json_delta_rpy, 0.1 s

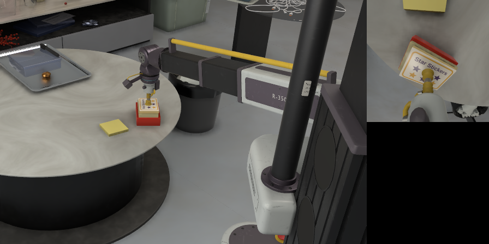R 667 495 57, 0 0 -100, 63 78 0, 0. Camera -885 429 935, 85 -4 -52, 0 -100 7

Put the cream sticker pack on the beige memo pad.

{"arm": {"grip": 1.00}}
